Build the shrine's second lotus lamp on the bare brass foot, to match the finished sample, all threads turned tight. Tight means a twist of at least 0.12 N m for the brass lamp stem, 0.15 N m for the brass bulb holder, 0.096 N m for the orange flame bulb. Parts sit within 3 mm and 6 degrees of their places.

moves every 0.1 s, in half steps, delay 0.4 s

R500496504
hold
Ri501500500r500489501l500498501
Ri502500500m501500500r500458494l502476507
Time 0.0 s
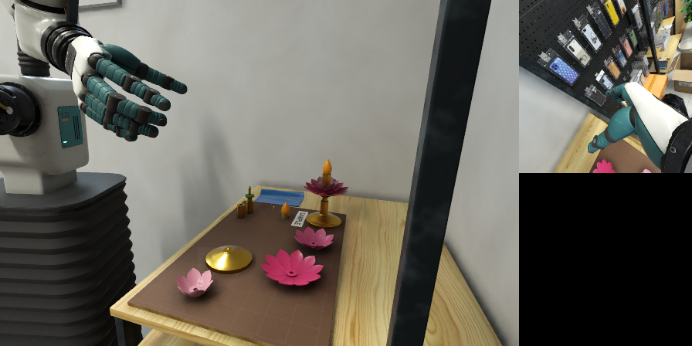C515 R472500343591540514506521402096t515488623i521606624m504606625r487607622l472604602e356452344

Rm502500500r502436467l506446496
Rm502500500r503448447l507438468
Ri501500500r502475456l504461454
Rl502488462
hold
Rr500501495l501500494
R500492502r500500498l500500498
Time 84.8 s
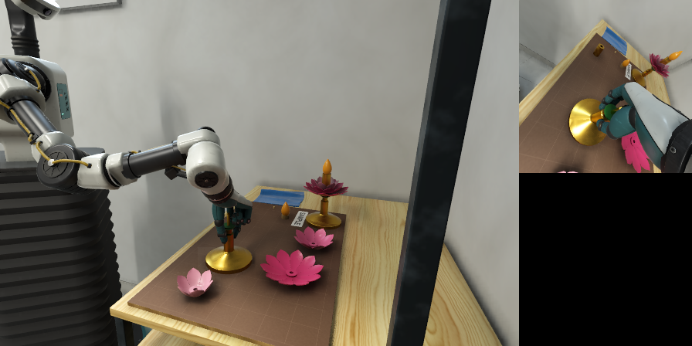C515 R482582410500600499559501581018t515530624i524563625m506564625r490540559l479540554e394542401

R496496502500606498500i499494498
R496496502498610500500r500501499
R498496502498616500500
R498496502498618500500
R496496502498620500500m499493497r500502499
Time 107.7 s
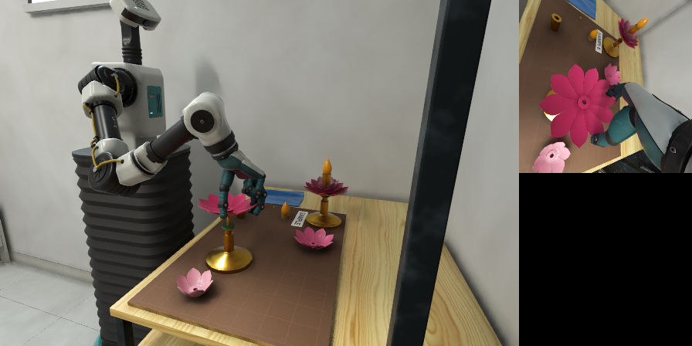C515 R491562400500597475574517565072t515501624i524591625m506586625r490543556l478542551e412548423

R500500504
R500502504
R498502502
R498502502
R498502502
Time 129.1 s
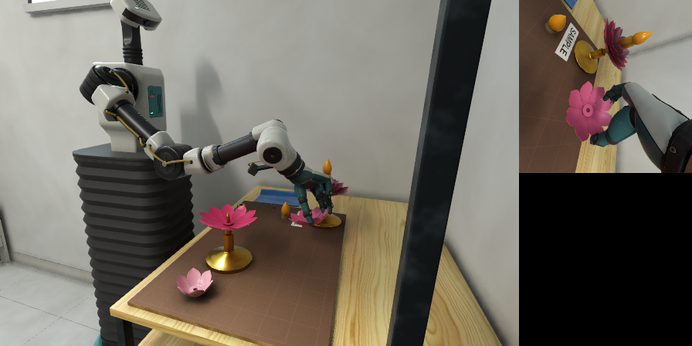C515 R536568423534590472564500577071t515500625i524587625m506585625r490543556l478542551e439546450

R405452470510508512500
R403458468510508512500
R401466468510508512500
R403476468508508512500
R405488468508508512500t500511501
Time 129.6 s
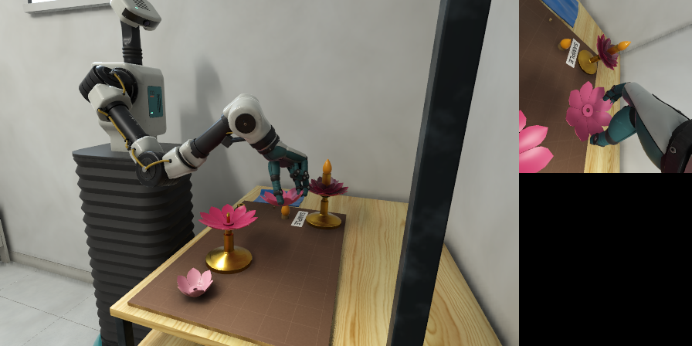C515 R515555415524594476570501572071t515500625i524587625m506585625r490543556l478542551e428549437

R421508476508506508500
R438526481506506506500
R464536491504502504500
R484534498502502504500
R498522502502500502500
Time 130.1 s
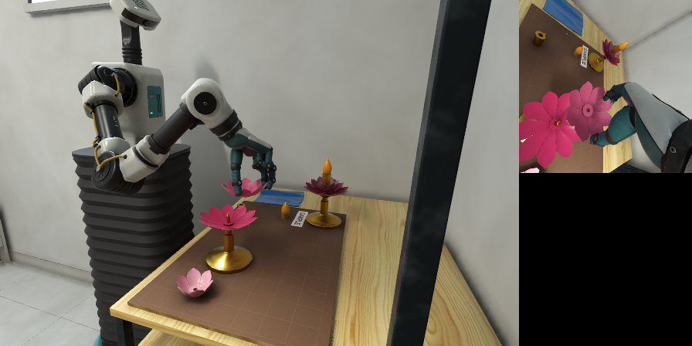C515 R494550407515597480574503567071t515500625i524587625m506585625r490543556l478542551e406546418

hold
R500498502
hold
hold
R500502502500500502500
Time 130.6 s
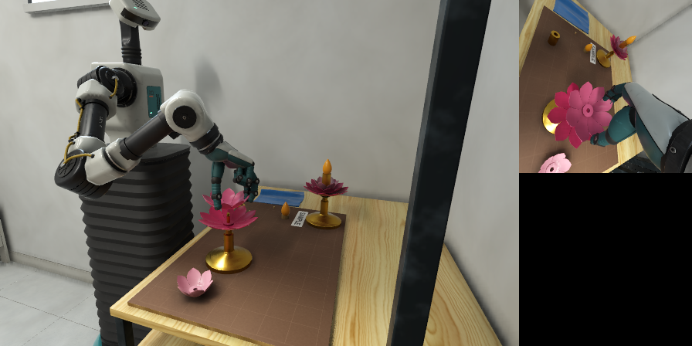C515 R488558405512598482575503566071t515500625i524587625m506585625r490543556l478542551e398546416

R502508502502500504500
R504508502
R504506502
R502502502
R500500502
R500500502
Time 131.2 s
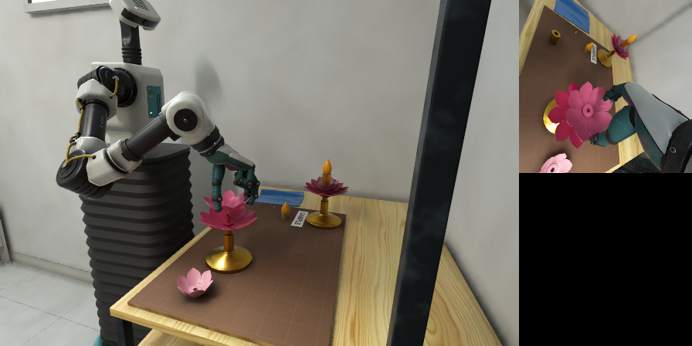C515 R488560405510598484575503566071t515500625i524587625m506585625r490543556l478542551e400546417

R500500502
R500502504
hold
R500502504
R498502502
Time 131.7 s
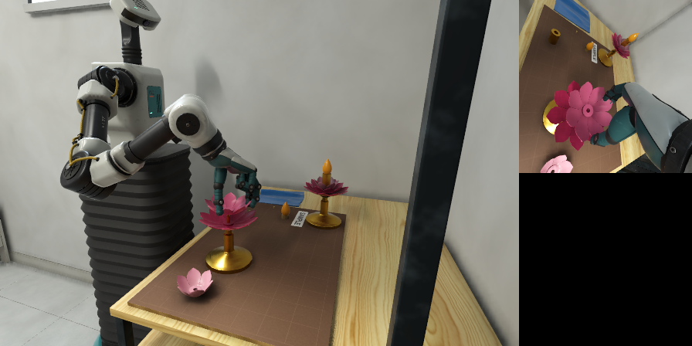C515 R488561405510598483575503566071t515500625i524587625m506585625r490543556l478542551e400547417

R498504502
hold
hold
hold
R498504502
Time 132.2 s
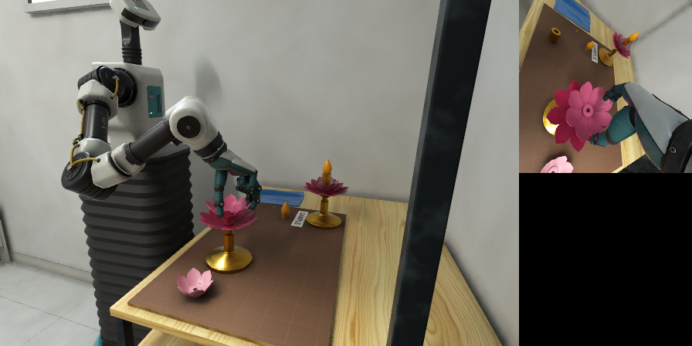C515 R488562405510598483575504566071t514500625i524587625m506585625r490543556l478542551e400548418

R498510502
R498514502t502511501
R500510504
R500506504
hold
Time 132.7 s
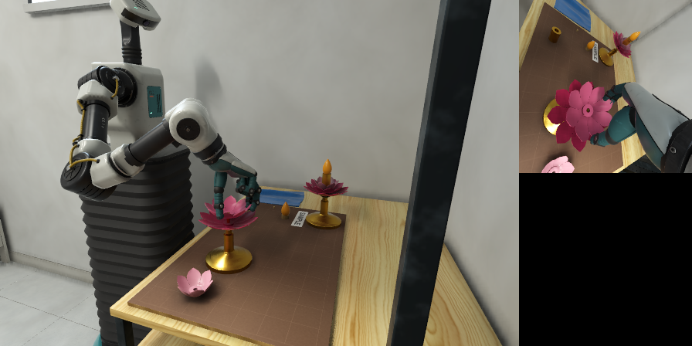C515 R488564405510598483575503566071t515500625i524587625m506585625r490543556l478542551e399548418

hold
hold
Rt501508501i499493500m500499500
Rt500503500i500498500
R498494502t500499500i500501500m500501500
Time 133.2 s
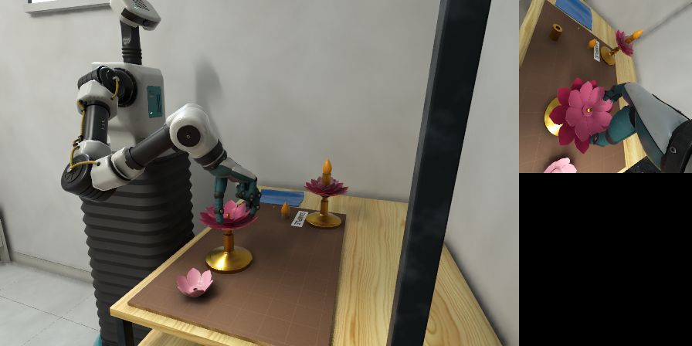C515 R488566405510598483575503566071t515500625i524587625m506585625r490543556l478542551e399549419

Rt500497500i500503500m500503500
Rt500495500i500505500m500506500
Rt500490498i500514500m500517500r500498504l500499504
Rt500492498i500510500l500499503
Rt500497500i500506500r500498507l501498506
Rt500501501i500502500m500503500r500499504l501499502
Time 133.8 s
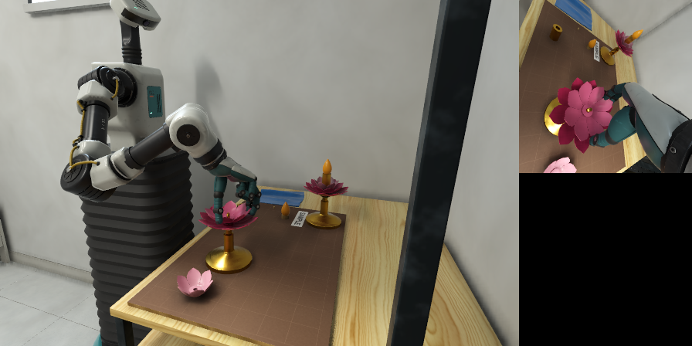C515 R488565405510598483575503566077t515496625i524590625m506587625r490543556l478542551e399549418

Rr500500504l501498503
Rr500500502l501499503
Rr500500502
R500494502r500500502
R500492502
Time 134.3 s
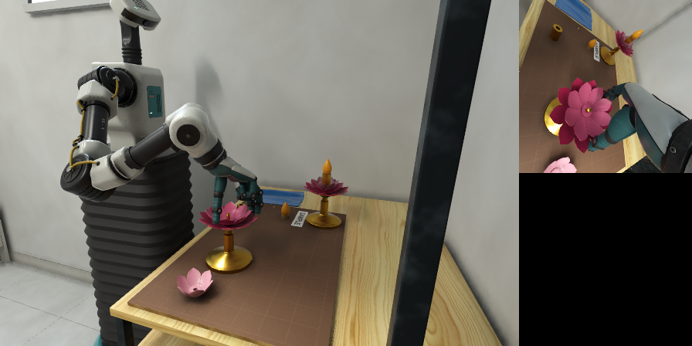C515 R488565405510598483575503566096t515491624i524603625m506602625r490541563l479539556e399549418

R500488502r500499501l500501501
R498488504r500499501
R498486504
R498484502
R498482502
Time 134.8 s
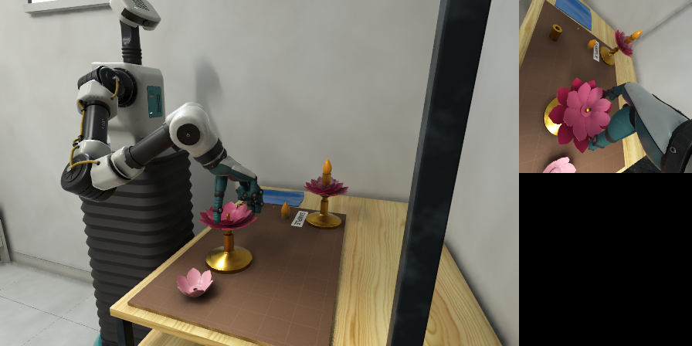C515 R489565405510598483575503566096t515491624i524603625m506602625r490541565l479539559e399548418

R500480502
R500482504
R500486502
hold
R498494502
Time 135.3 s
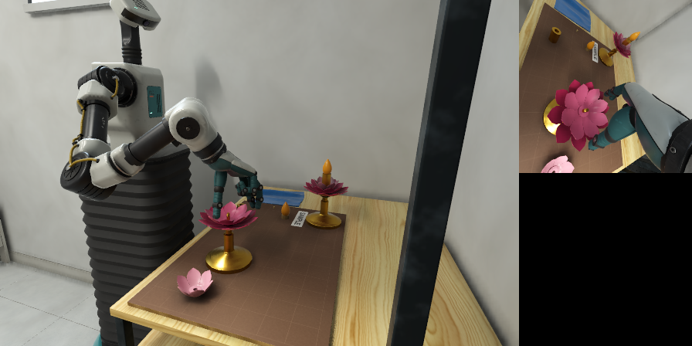C515 R488561405510598483575504566096t515491624i524603625m506602625r490540566l479539560e400547417

hold
hold
R500480502498502500500t500513500i500490500m500488500
R498462500498504502500
R496448488494514504500t500511500i500490499m500488500
R491452472490526508500t500510499i500491499m500488500
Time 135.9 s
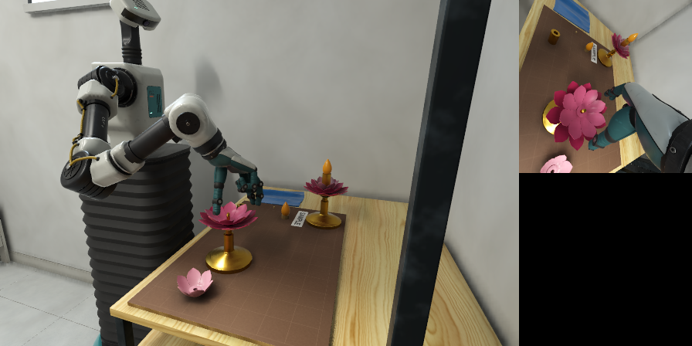C515 R488560405510598483575503566096t515491624i524603625m506602625r490540566l479539560e400547417

R487470456486534510500t500513500i500488500m500488500
R485490448484534512500t500513500i500487500m500488500
R487510446486534512500t500512500i500487500m500488500
R489518450486536514500t500509500i500488500m500488500
R489526454486536514500t500509500i500488500m500488500
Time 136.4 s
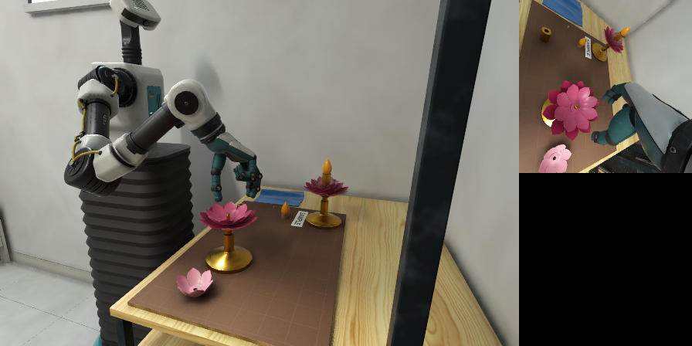C515 R486551398501597476585512551054t515513624i524583625m506581625r490540566l479539560e404544416

R491530460486536514500t500509500i500495500m500495500
R491536462488536516500t500503500i500495500m500496500
R491540464490536516500t500503500i500497500
R493544468490534516500t500504499i500496500m500496499r500500499l500500499
R493550472492534518500t500502500i500498500m500499500r500501500l500499500
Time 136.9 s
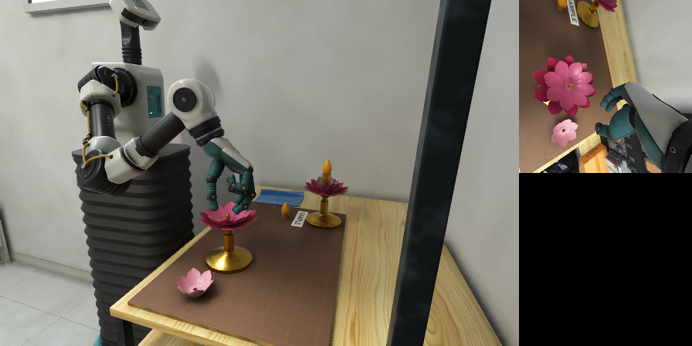C515 R484556387484593469593525525026t515526624i524567625m506566625r490540566l479539560e409547421

R496560478492536518500t500506498i499497499m500497499r500500499l500500499
R498564484494534518500t500499500i500501500m500501500r500500501l500500501
R500566492494526514500i500501500
R500556498496516508500
R500536502498508504500
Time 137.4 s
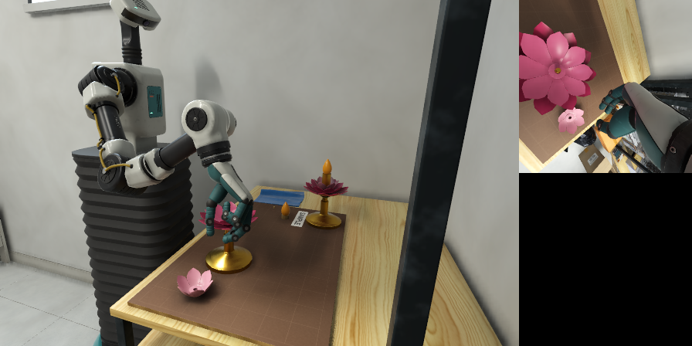C515 R481568379461588471592539495018t515530624i524563625m506563625r490540566l479539559e418549428

R498512502
hold
hold
R494512502
R488530504
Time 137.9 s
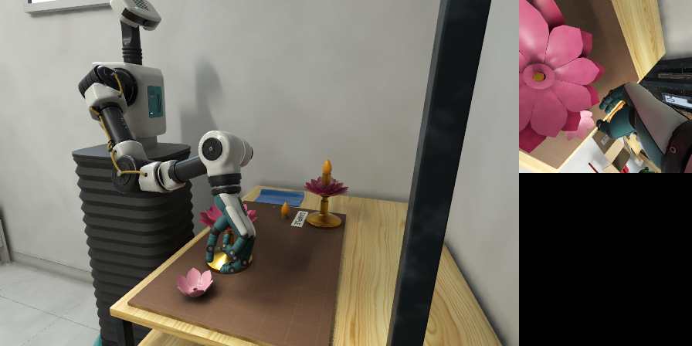C515 R481580377451584476587546482020t515529624i524564625m506564625r490540566l478539560e421551433

R480548506
R478552506
R482544504
R488528504
hold
hold
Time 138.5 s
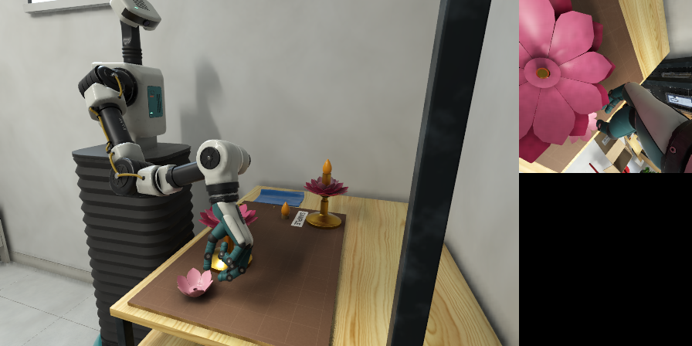C515 R479587378451584476587546482020t515529624i524564625m506564625r490540566l478539560e417554434

hold
hold
R506472500
R514448498
R522430498
R520436500
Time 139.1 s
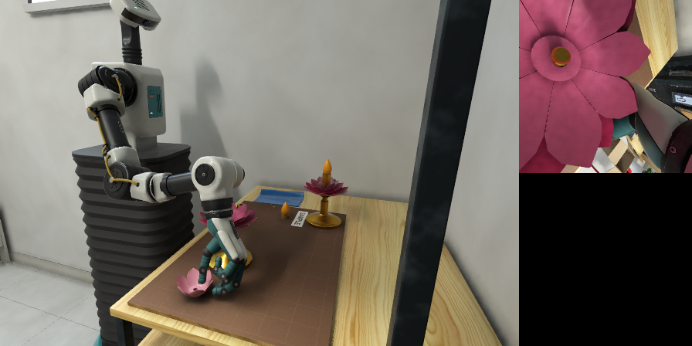C515 R477592378451584476587546482020t515529624i524564625m506564625r490540566l478539560e415556434

R512456500
hold
R498494502
hold
hold
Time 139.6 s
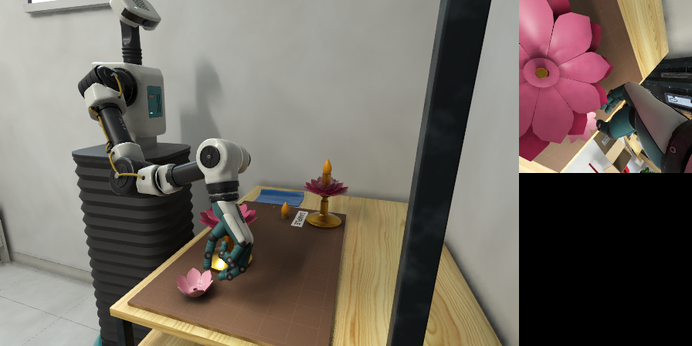C515 R481581377451584476587546482020t515529624i524564625m506564625r490540566l478539560e421551433

R494512504
R488530504498500498500
R480548506
R478554506
R482544506
R488528504
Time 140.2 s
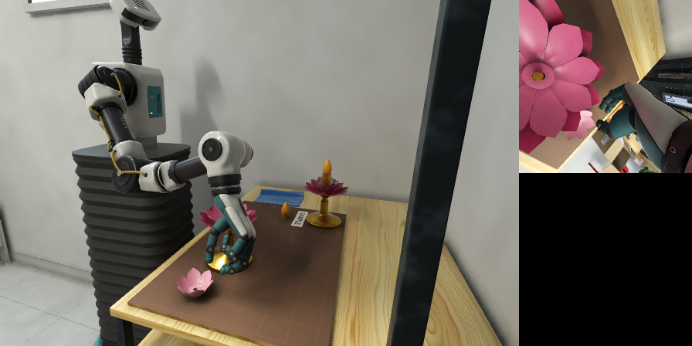C515 R481582377451584476587546482020t515529624i524564625m506564625r490540566l478539560e420552433

R494510504
hold
R500496502500500500500
hold
hold
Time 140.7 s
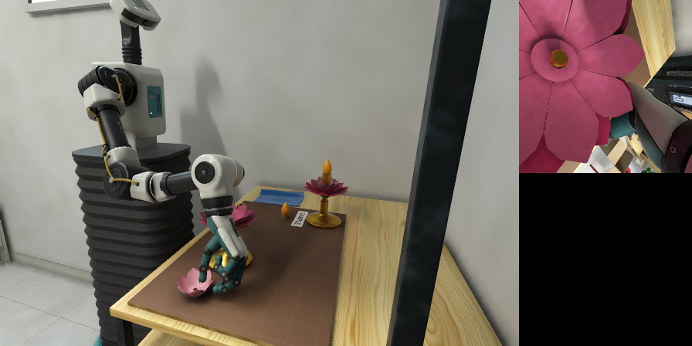C515 R477592378452584475587545482020t515529624i524564625m506564625r490540566l478539560e414556434

R506472502
R514448500
R522430498
R520434498
R512456500
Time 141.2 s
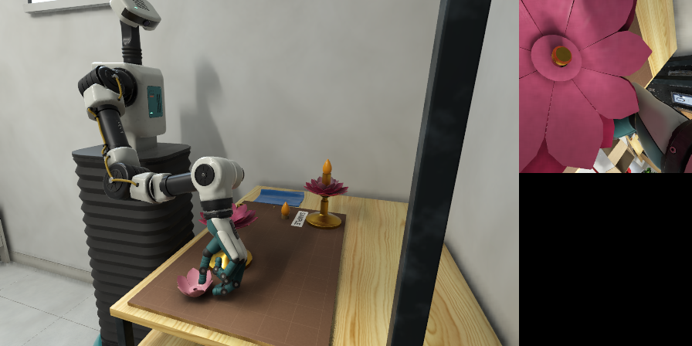C515 R477592378451584475587545482020t515529624i524564625m506564625r490540566l478539560e415556434

hold
hold
R498496502
hold
R496504504
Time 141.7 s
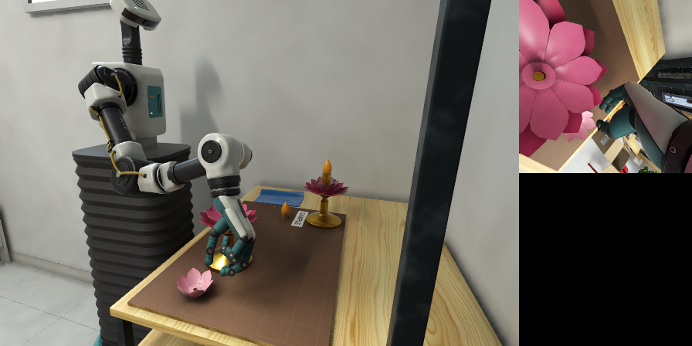C515 R481580377451584475587545482020t515529624i524564625m506564625r490540566l478539560e421551433

R490520504
R484538506
R478552506
R480550506
R484536504
R492518504
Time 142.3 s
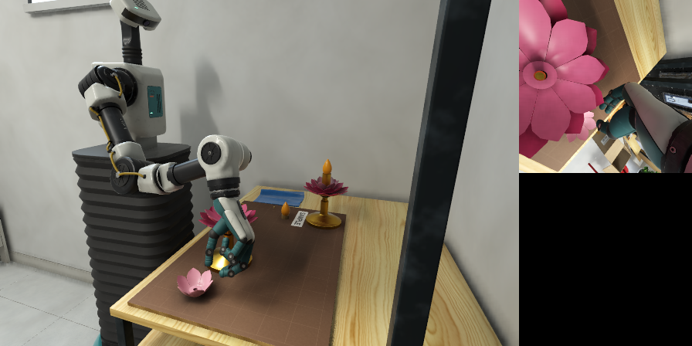C515 R479585378451584475587545482020t515529624i524564625m506564625r490540566l478539560e419553433

hold
hold
hold
hold
hold
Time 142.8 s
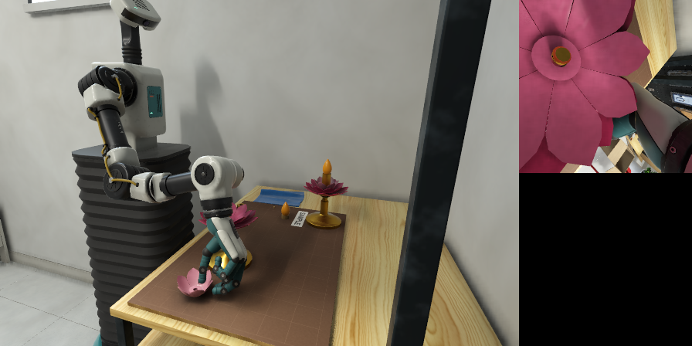C515 R477593378451584475587545482020t515529624i524564625m506564625r490540566l478539560e414556434

hold
R498494500
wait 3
R508472502
R516448500
R522432498
R520436498
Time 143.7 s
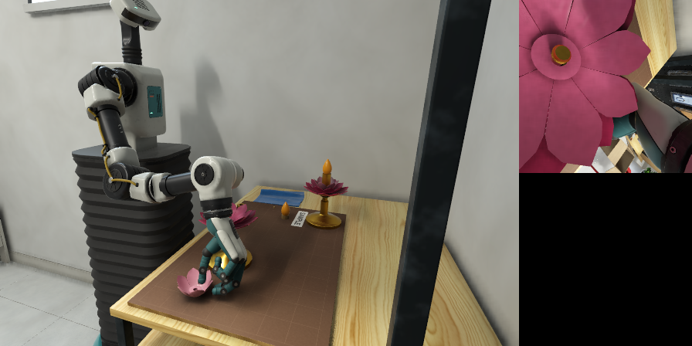C515 R477592378451584475587545482020t515529624i524564625m506564625r490540566l478539560e414556434

R512456500
R504478502
hold
hold
R492512504
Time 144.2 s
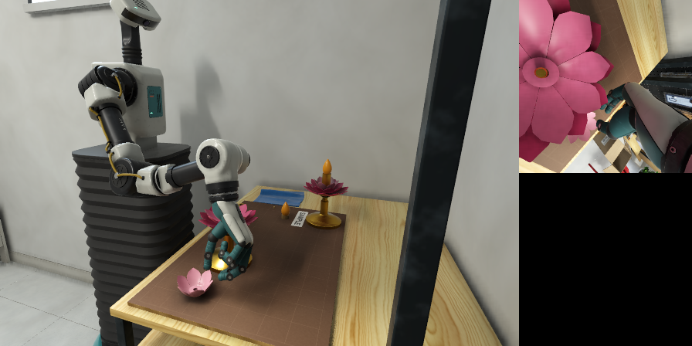C515 R481581377452584475587545482020t515529624i524564625m506564625r490540566l478539560e421551433

R488528504
R480548506
R478554506500502500500
R480546506
R488526504
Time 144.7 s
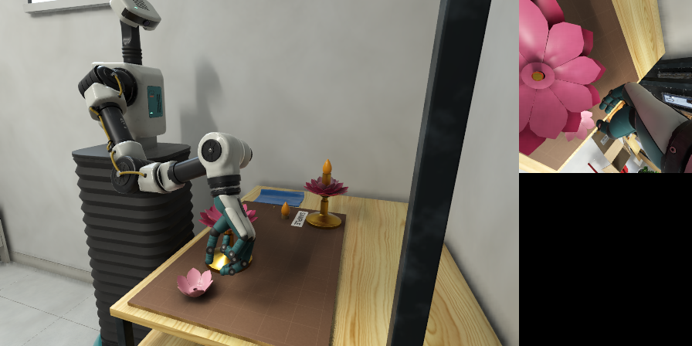C515 R480584377451584475587545482020t515529624i524564625m506564625r490540566l478539560e420552433

R494510504
hold
hold
hold
R508472500
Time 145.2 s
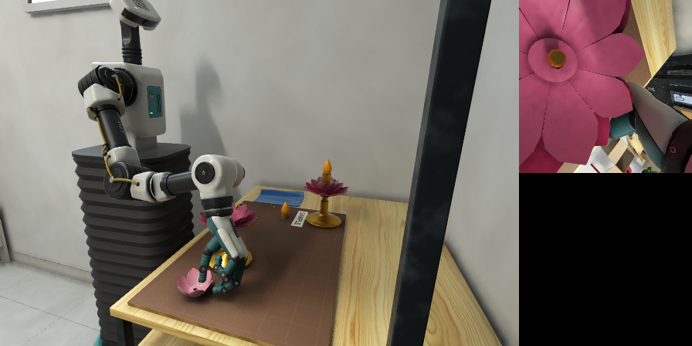C515 R477592378451584476587545481020t515529624i524564625m506564625r490540566l478539560e415556434

R516448498
R522430498
R520434498
R512456500
hold
